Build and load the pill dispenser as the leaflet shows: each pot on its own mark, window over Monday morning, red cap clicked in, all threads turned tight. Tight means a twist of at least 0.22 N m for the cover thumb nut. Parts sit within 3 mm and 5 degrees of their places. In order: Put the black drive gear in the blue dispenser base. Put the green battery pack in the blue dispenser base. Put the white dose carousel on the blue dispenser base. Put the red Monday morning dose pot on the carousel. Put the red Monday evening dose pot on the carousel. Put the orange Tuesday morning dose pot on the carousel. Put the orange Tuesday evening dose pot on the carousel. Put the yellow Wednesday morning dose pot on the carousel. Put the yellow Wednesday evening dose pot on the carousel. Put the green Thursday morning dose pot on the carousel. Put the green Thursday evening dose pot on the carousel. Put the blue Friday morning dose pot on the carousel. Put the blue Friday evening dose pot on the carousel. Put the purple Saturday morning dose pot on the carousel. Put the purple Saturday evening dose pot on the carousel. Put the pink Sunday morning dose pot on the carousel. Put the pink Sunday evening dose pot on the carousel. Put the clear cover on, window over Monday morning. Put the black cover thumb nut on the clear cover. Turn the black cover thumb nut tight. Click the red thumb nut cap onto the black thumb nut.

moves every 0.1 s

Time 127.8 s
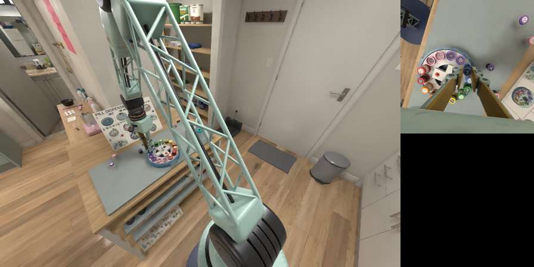C540 R418662404500600500411500546025e463482350

R500508499
R500507500
R500505500
R500504500500500501500
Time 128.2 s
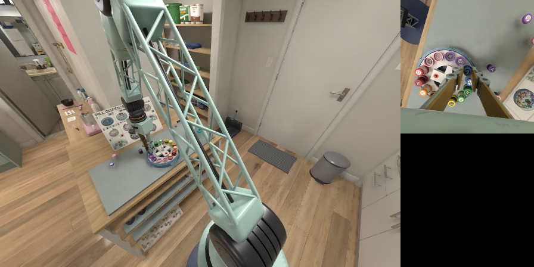C540 R418665404500600500411500546025e461484352

R500503500500500501511
hold
hold
hold
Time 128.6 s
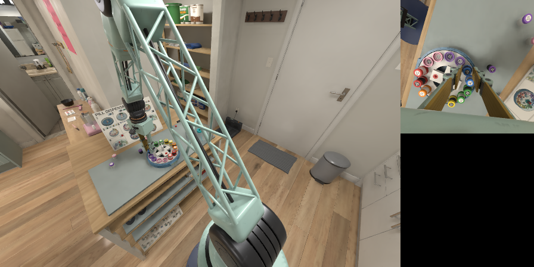C540 R418666404500600500411500546036e461484352

R500499500
R500492500
R498485499500500500506
R487481495500499500500
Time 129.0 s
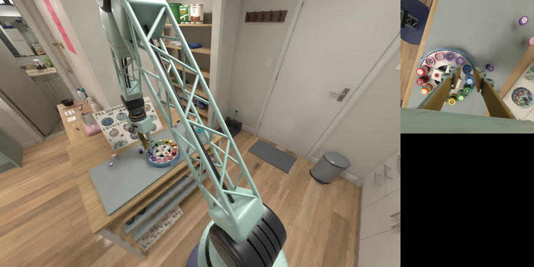C540 R417661404499600500411499546042e462482350

R474482490500497499500
R461490485500495499500
R452497481500494500500
R448504479500494500500
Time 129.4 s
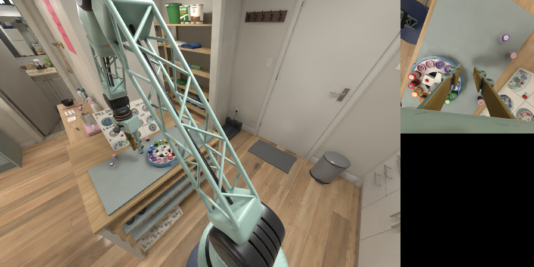C540 R399658397500600501408500539042e456482344

R448506479499493500500
R448507480499493501500
R448509480500493502500
R448510479500493502500
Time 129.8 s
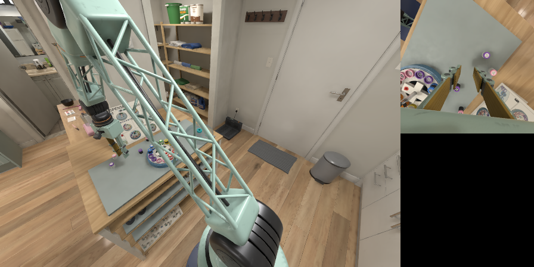C540 R377661388501600500405501530042e442489340

R451510480500493502500
R457511484500495502500
R467511487
R481511493
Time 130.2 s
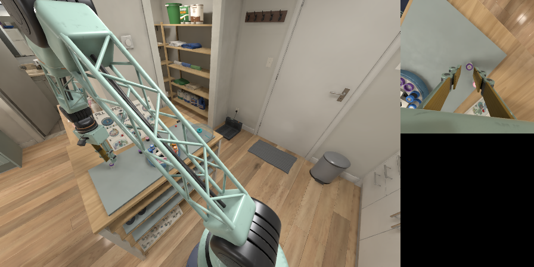C540 R361665382502600501403502524042e430497336

R492510497
R499506500
hold
hold
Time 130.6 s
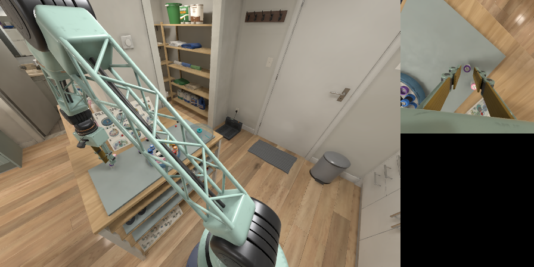C540 R360667382500600500403500525042e428498336

hold
R500507500500499500500
R500514500
R500517500
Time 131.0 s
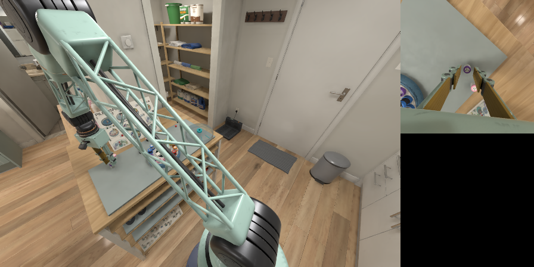C540 R360671382500600500403500524042e428500337

R501514500
R500509500
R500505500
R500502500
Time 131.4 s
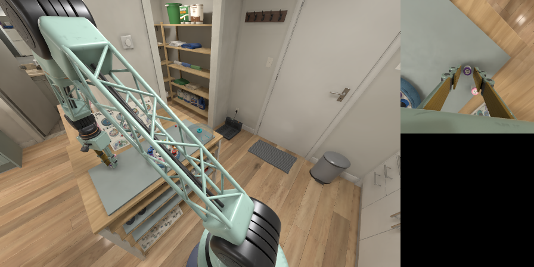C540 R360675382500600500403500524042e426502338

R500500500500500501479
hold
R500500500
hold
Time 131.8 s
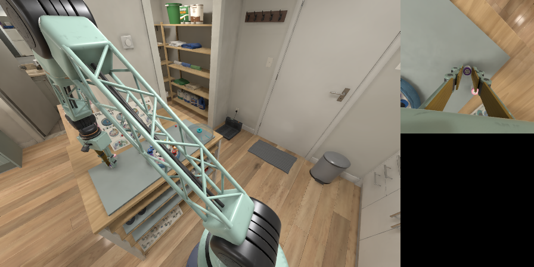C540 R360675382499600500403499524026e426502338

hold
hold
hold
R500500500500500500495
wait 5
R500493500
R503486501
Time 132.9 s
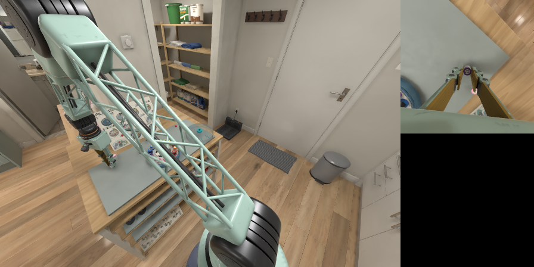C540 R360673382499600500403499524025e427501338

R516480504500499500500
R530480507499497500500
R543481510499496499500
R550484511499495499500
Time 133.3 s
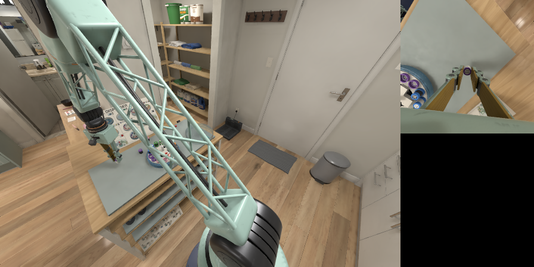C540 R374665385498600500402498519025e436493338

R552489512499494498500
R554491513500494498500
R554492513500494498500
R554492513500494498500
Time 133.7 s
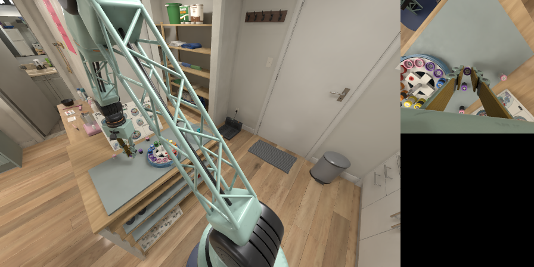C540 R397661390498600500401498510025e450484341

R552494513500494498500
R550495512500494497500
R544497510500496497500
R535499508500498498500
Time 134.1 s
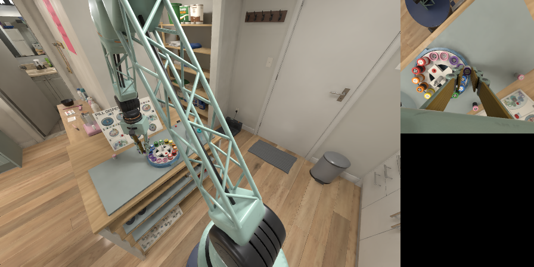C540 R416659394498600500400498503025e462478344

R522503506500499498500
R510505503
R503504501
hold
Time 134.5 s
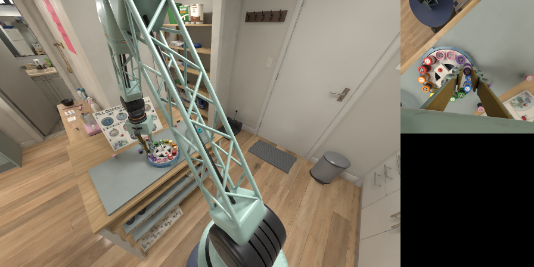C540 R421660395500600500400500502025e465478345

R500501500
hold
hold
hold
R500503500
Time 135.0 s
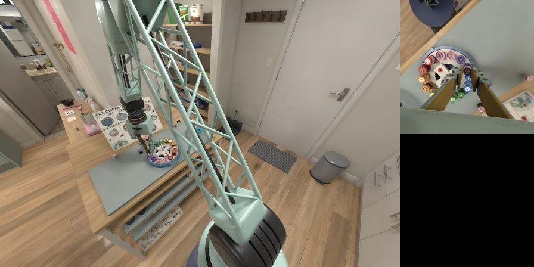C540 R421660395500600500400500502025e464478345

R500506499
R500508499
R500508500
R500507500
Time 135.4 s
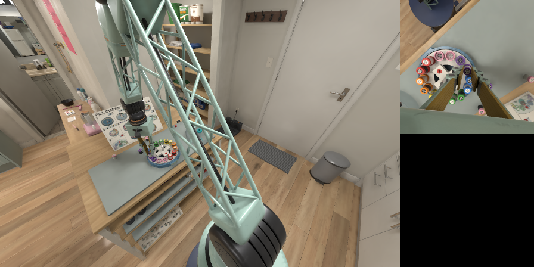C540 R421663395500600500400500502025e463480347

R500506500
R500504500
R500503500500500500511
hold
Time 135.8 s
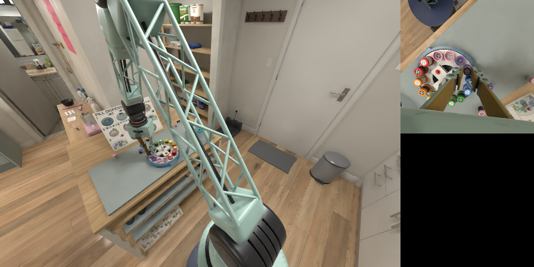C540 R421665395500600500400500502025e462481348

hold
hold
R500499500
R500493500
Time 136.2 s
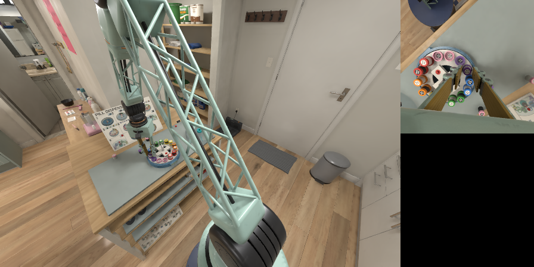C540 R421665395500600500400500502036e462481348

R499487501500499500506
R492481506500498500500
R481481513500497500500
R469487521500495500500
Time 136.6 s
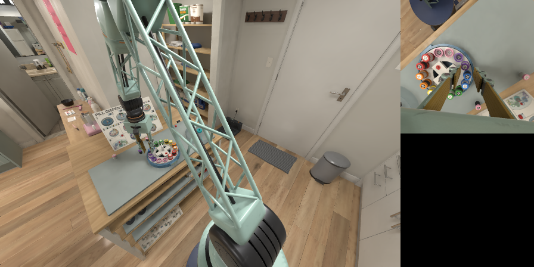C540 R417658398500600500400500500042e464478345

R460496527500493500500
R457505529500492500500
R460512526500492500500
R470519520501494501500
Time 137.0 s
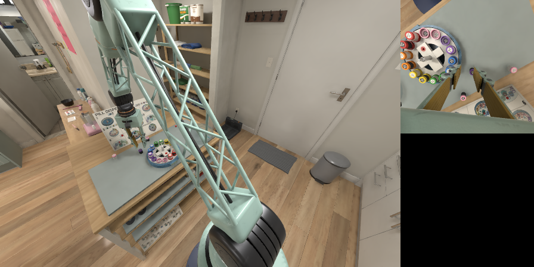C540 R401659409501600499401501489042e455488351

R481523513501496502500
R492520506
R497514502
hold
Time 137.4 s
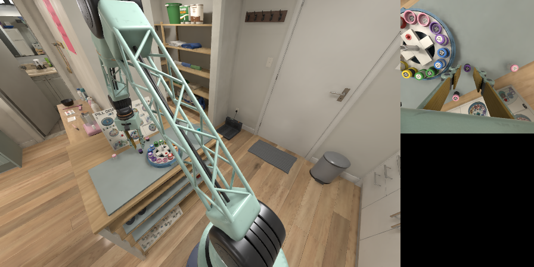C540 R396667413500600499401500485042e450495356

hold
R500500500
hold
hold
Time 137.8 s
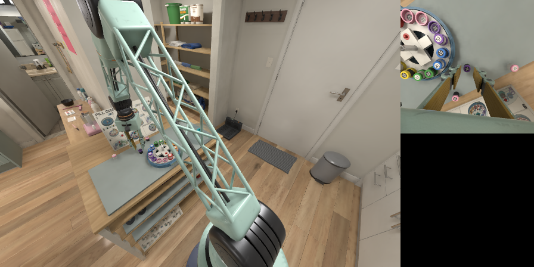C540 R396667413499600500401499486042e450494356

hold
R500507500
R501513500500500499500
R501516500
